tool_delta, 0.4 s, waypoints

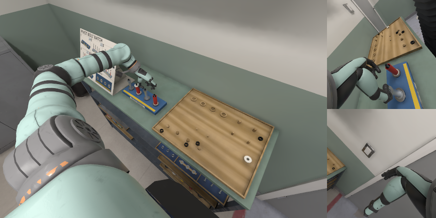R 506 74 -24, 0 100 0, 64 0 76, 81, tips 13 -10 103, 18 89 104, 3 90 105. L -111 473 523, -2 100 -4, -98 -1 20, 23, tips 13 -15 90, 14 -64 91, 5 -37 62. Base. Head 40 47. Camera 582, -4 77 63, 100 6 0

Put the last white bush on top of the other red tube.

R499500500500500500500 L576357485500499495501t500500500i500500500m500500500 B500500500
